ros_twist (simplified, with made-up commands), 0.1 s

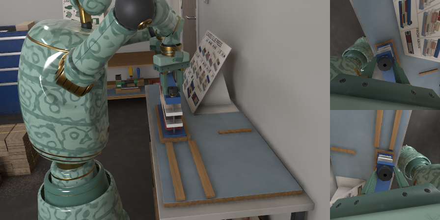R 402 -153 196, -1 1 -100, -93 -37 0, 46. L 408 102 199, -1 0 -100, 84 -54 0, 46. Base. Camera 279 -1198 572, 8 92 -39, 99 -11 -5

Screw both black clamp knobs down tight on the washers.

right_twist: {linear: {x: 0.000, y: 0.000, z: 0.000}, angular: {x: 0.00, y: 0.00, z: 1.98}}
right_gripper: {position: 0.046}
left_twist: {linear: {x: -0.005, y: 0.000, z: 0.004}, angular: {x: 0.00, y: 0.00, z: 1.97}}
left_gripper: {position: 0.046}
cmd_vel: {linear: {x: 0.000, y: 0.000}, angular: {z: 0.00}}
